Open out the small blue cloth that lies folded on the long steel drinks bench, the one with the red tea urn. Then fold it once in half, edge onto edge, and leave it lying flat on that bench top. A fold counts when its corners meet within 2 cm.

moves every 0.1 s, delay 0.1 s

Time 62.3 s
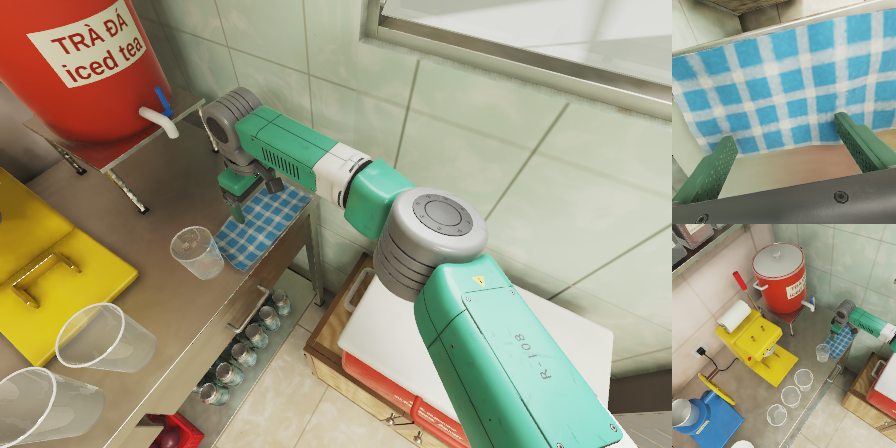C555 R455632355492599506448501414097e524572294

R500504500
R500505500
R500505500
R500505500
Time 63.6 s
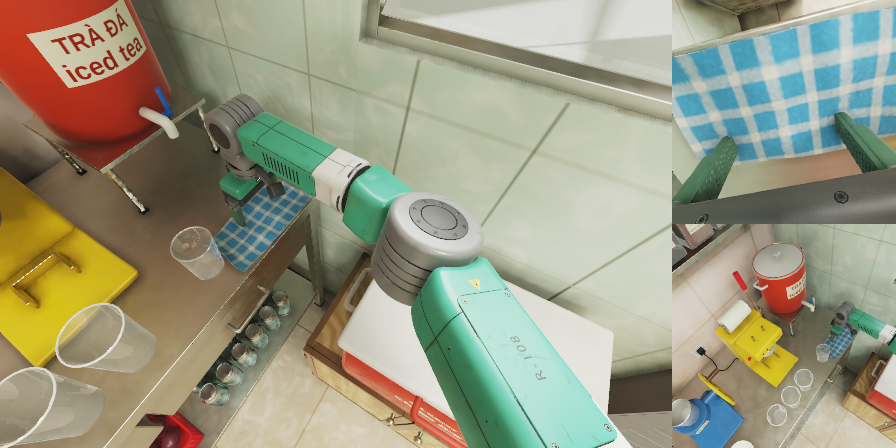C555 R455635355492599506448501414097e523573293

R500501500
R501502501
R500502504500500501500
R500502507
R500501509
R500501510500500501500
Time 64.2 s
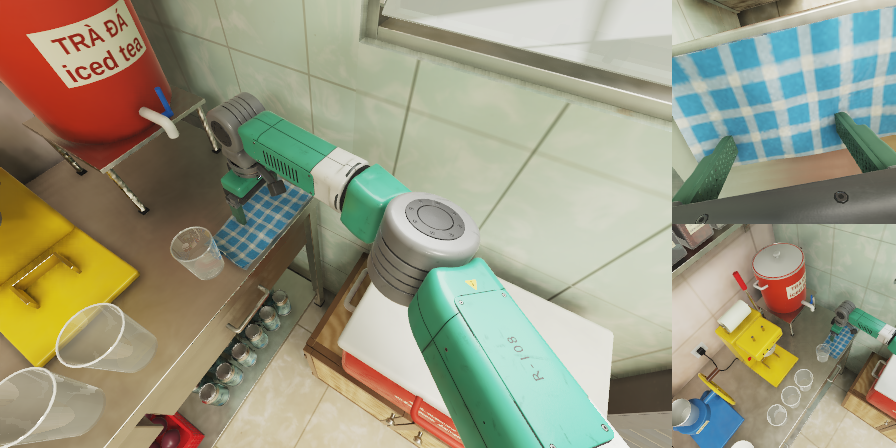C555 R455635357491599506448500414097e522573293

R500502510
R500502509501500501500
hold
R500502502
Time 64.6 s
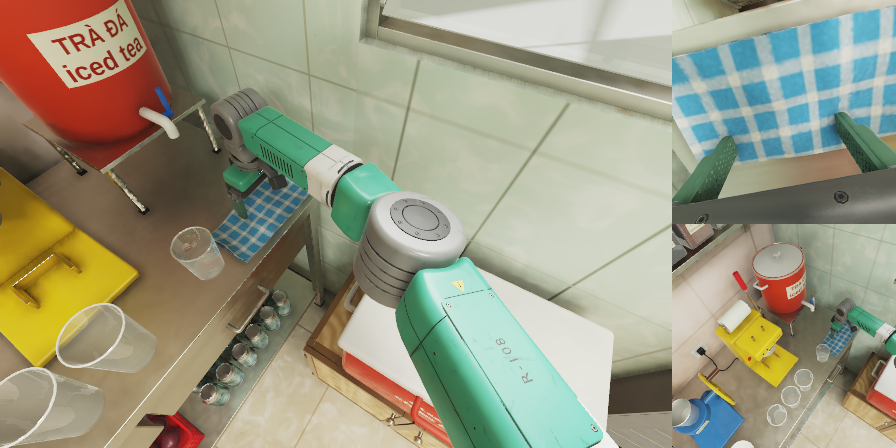C555 R455635361490599506448500414097e518572292

hold
hold
hold
R500492499
R500482497
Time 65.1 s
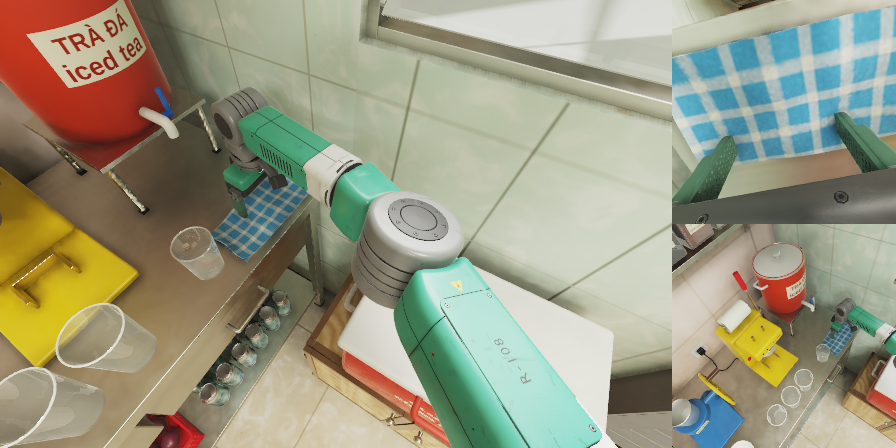C555 R455635361490599507448500414097e517572292

R502471490499501499500
R505465482497502497503
R507462475497503496500e521484507
R508461471496503495500
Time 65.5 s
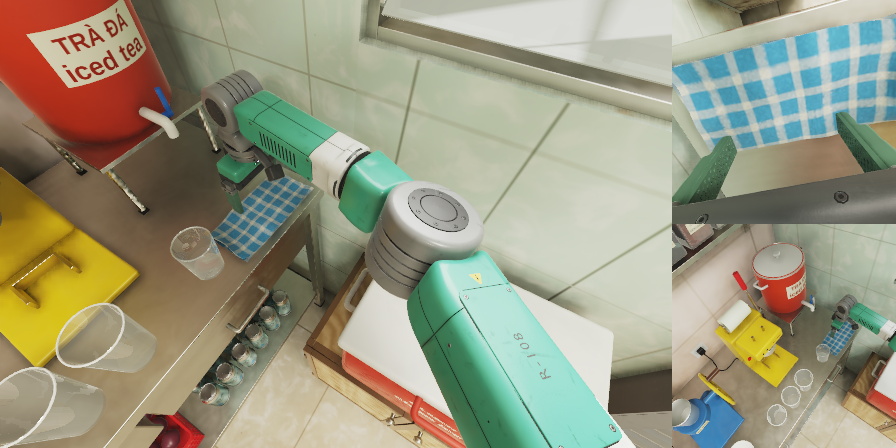C555 R456623356492600505447500415100e524567295

R508463472496503495500
R506467475497503496500
R504474481497502497500
R504483487498502497500
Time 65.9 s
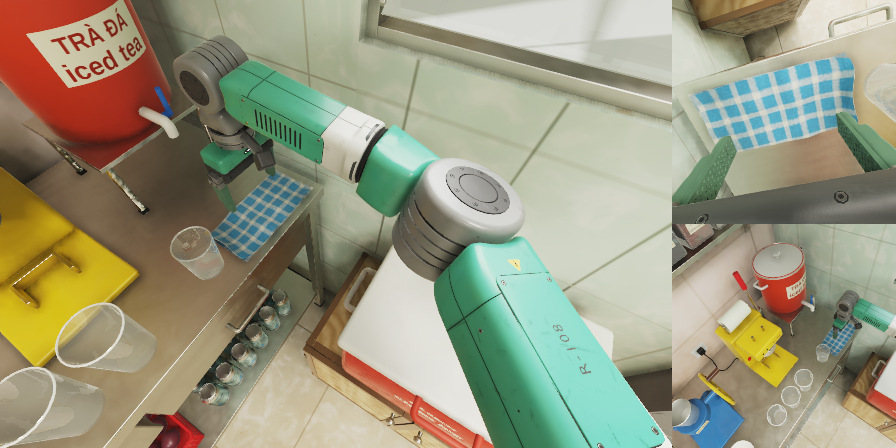C555 R458609346498600502443500418100e530562296

R502491493
hold
hold
hold
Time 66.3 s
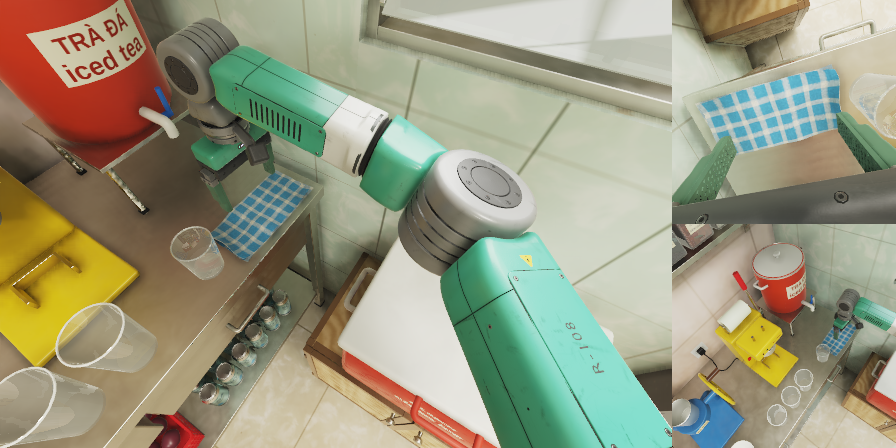C555 R459605343500600500442501418100e530561296

R498503498498506500494
R496506497496513500482
R493509495495520500500
R491511493494526499488e489505497
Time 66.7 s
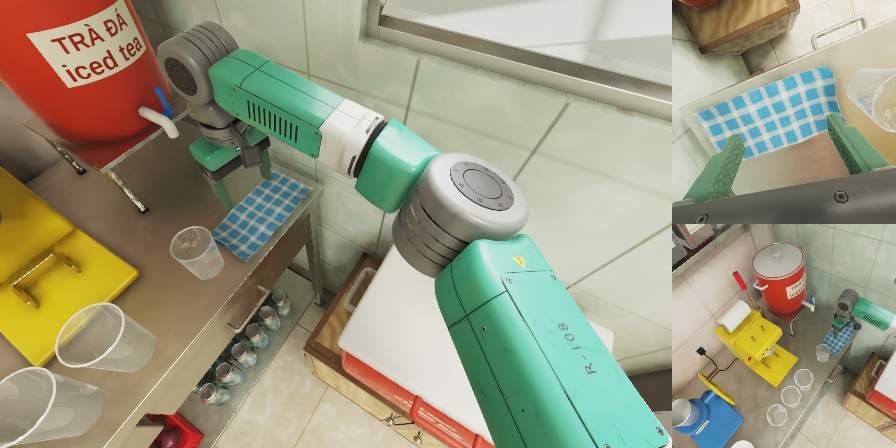C555 R458607342500600496430497429082e528562296

R490513492493530499500e489505497
R490514493493531499488
R489514493493531499500
R489514492493531499487
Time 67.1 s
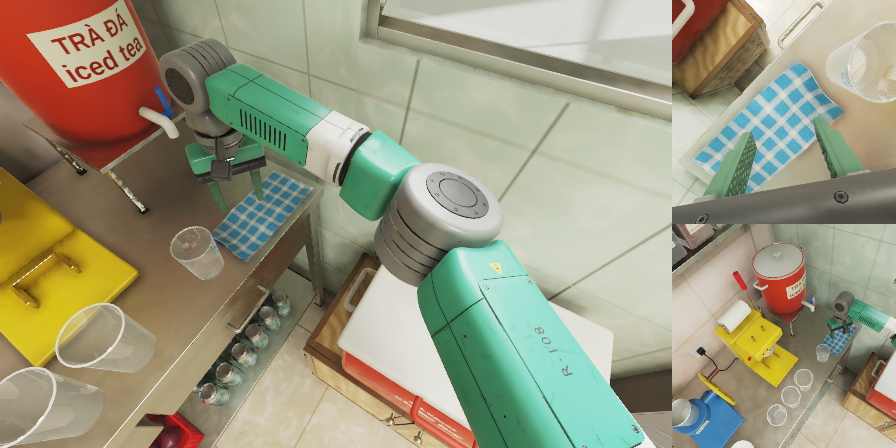C555 R454612339498599488409493459058e524564295

R489514492493531500500
R489514493493532500488
R489513493493531499500e497509498
R488514493493531499495e498510498
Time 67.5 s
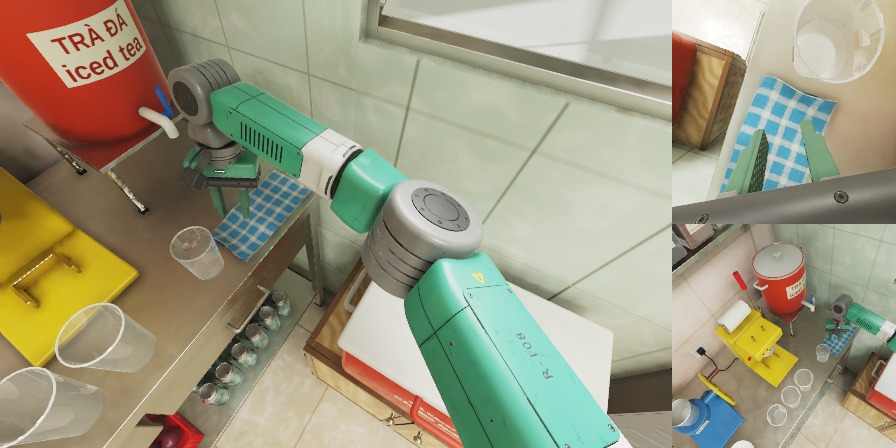C555 R449618336491597479401493509033e520570293

R489518492493528499500e500512498
R490522491492525499500
R492526489492520499500
R493526489493516499500
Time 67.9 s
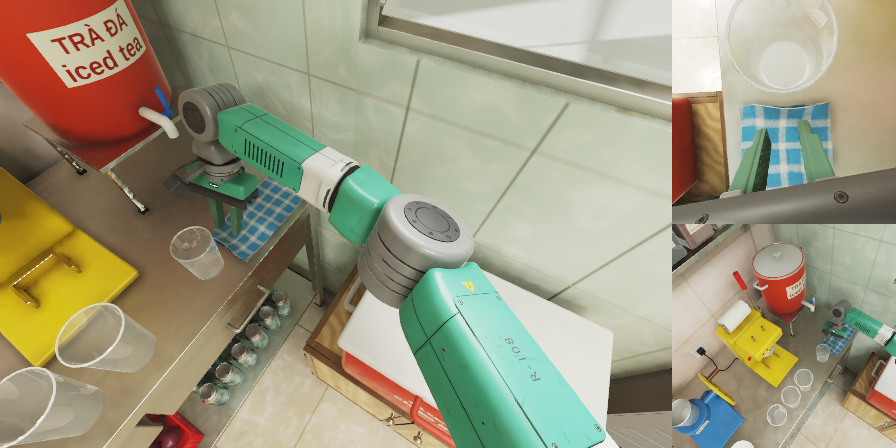C555 R445627332484595473410497543028e520575292

R494521489496510499500
R493514489498505500500
R493508490
R495504491
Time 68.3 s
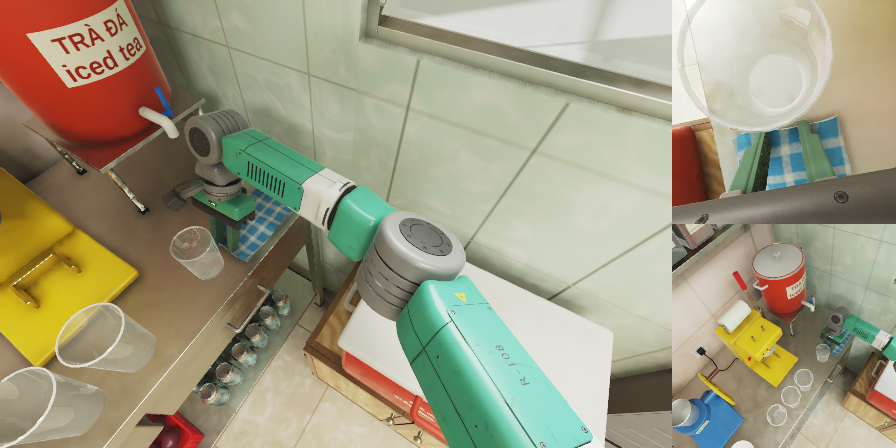C555 R442633328482594471414500552028e520580291

R497501494500500500500
hold
hold
hold
R502490504500499500503
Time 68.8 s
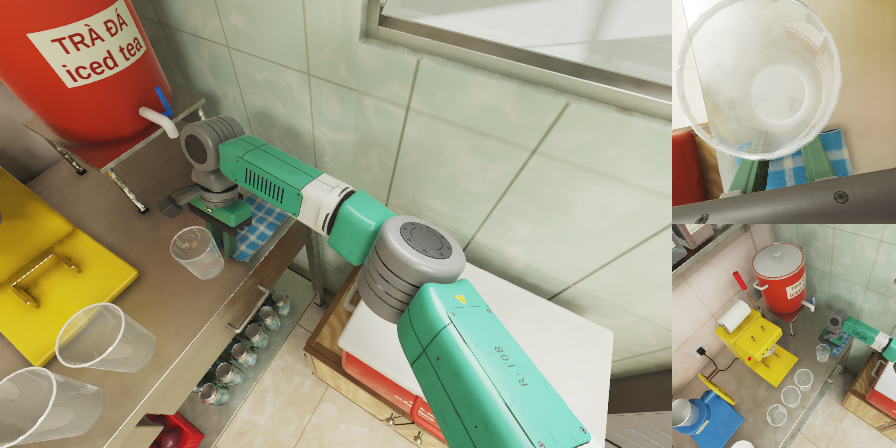C555 R441634326482594471414500552028e520581291

R505480508502496500520
R509470515506488500500
R512467519511479501516e502475507
R514468521512472501500e502472506
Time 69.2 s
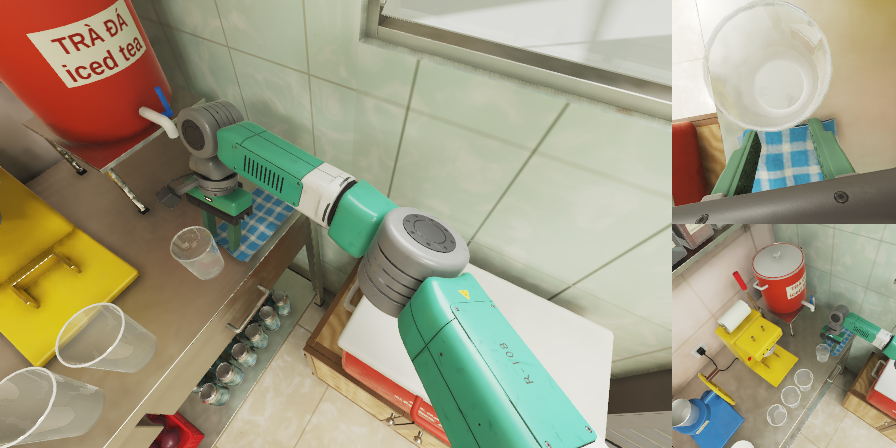C555 R444625330485595474409497542058e521574292

R515471519512470501509
R515476514510469500500
R515480510508468500510
R515484508507468499500
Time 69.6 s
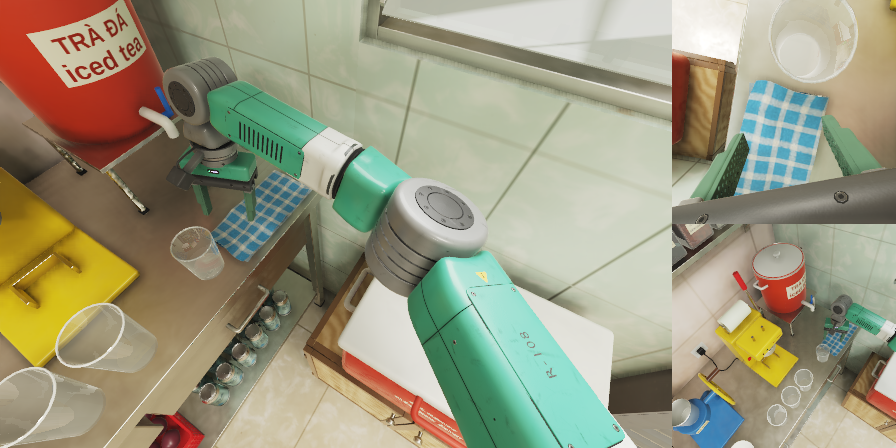C555 R450614337492599485400492500082e523567294

R515484508506468499510
R514484508506468500500e510486503
R514483509507468500508
R514484509507470500500
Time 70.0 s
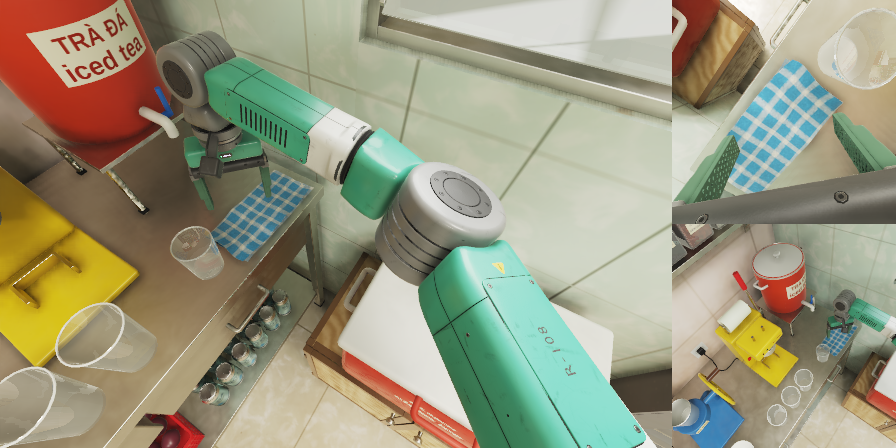C555 R456607341498600492410494456101e527562295

R512486507506472500504
R509489505504479500500
R506493504503485499500
R503497502
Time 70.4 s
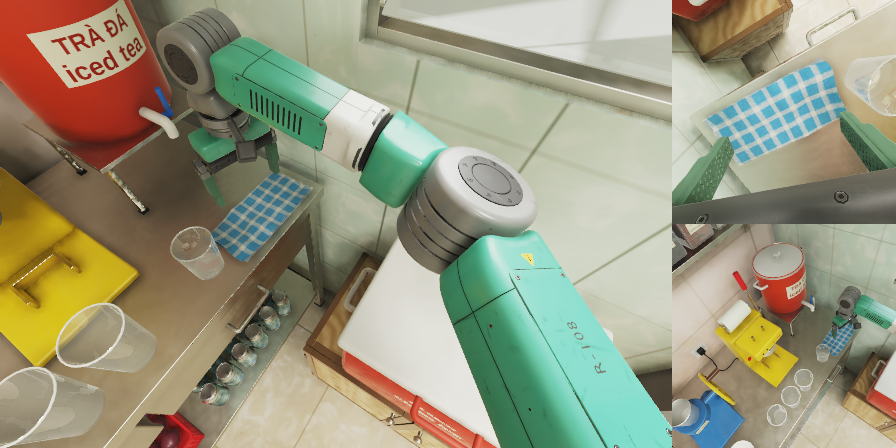C555 R460602343500600499431499428105e531559296

R501499501501497500500
hold
R500500500
hold
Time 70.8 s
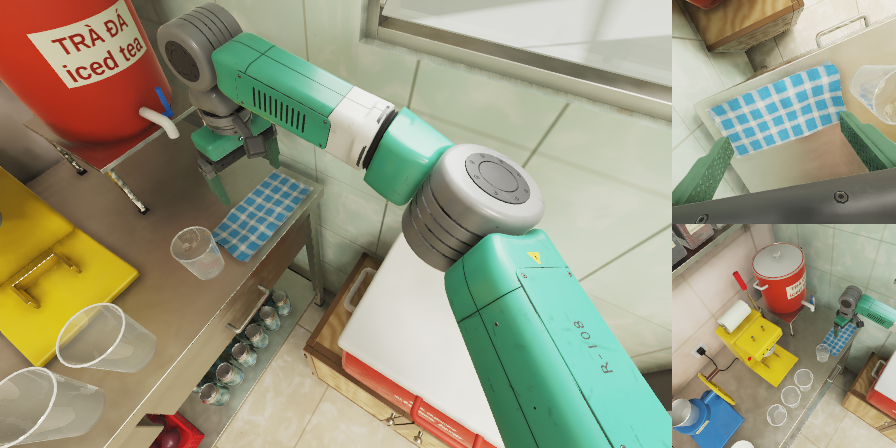C555 R461602344500600500434500424105e531559296

hold
hold
hold
hold
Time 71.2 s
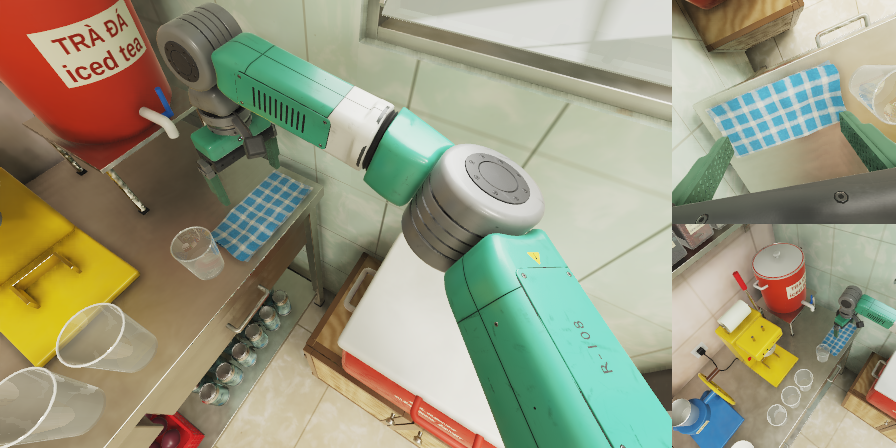C555 R460602344500600500434500425105e531559296

hold
hold
hold
hold
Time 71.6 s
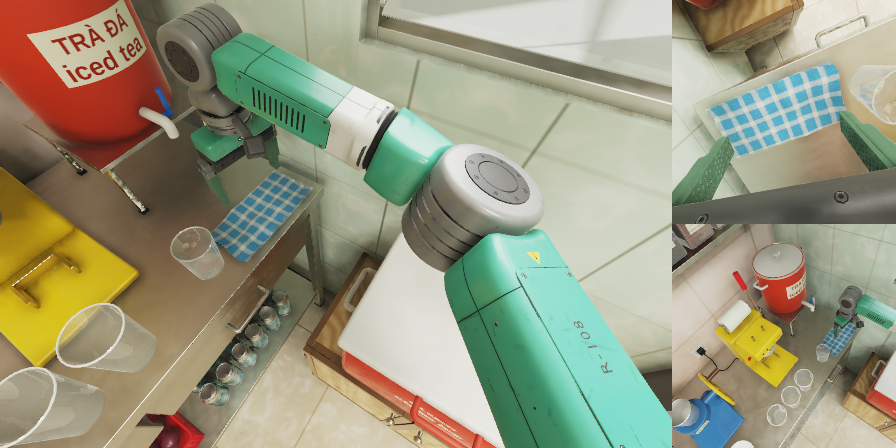C555 R460602344500600500434500425105e531559296

done
